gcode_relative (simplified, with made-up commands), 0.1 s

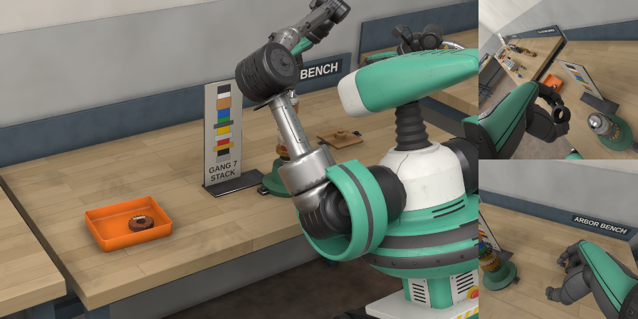R 539 -235 223, 0 49 -87, 100 1 0, 32, tips 15 14 124, 15 79 125, 7 43 74, -10 40 66, -22 39 60. L 522 49 304, 0 0 -100, -46 -89 0, 30, tips 16 -23 124, 24 -69 125, 6 -69 125, -10 -43 56, -22 -42 51. Base. Camera -769 1017 957, 74 -49 -47, -54 -84 2

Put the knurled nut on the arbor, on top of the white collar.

T2 G91 G1 X6.9 Y-13.3 Z-0.2 A-0.1 B0.1 C1.6 S15.7
T2 M100 (thumb) -1.5 -0.3 0.1
